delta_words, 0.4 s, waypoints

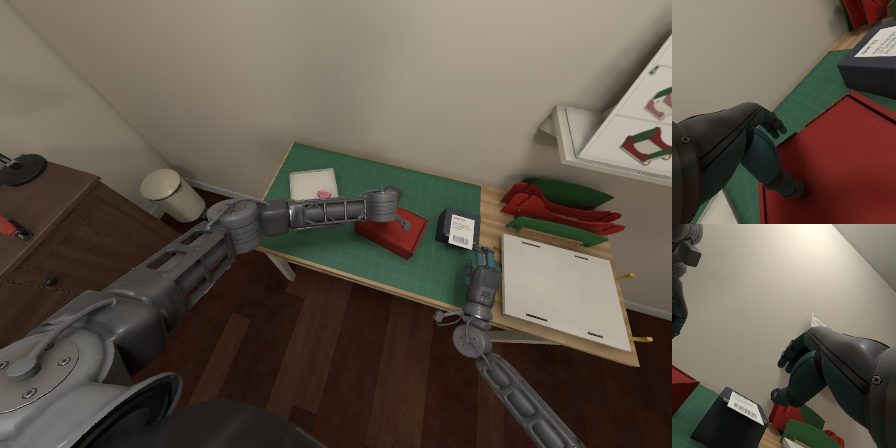R 393 613 199, 30 45 84, 14 -89 43, 34, tips 15 22 125, 24 71 125, 6 71 125, -10 40 66. L 185 683 401, -2 99 12, -53 9 -84, 79, tips 15 0 124, 24 -94 126, 6 -94 125, -10 -40 67. Base. Camera 771, 0 90 44, 100 0 0

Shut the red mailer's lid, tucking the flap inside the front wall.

R right 1 down 12 away 5 tipaway 0 close 9t500505500i500496500m500495500r500500500 L left 2 up 7 away 1 tipaway 1 close 7t502493501i500501500m500501500r500500500 B500500500
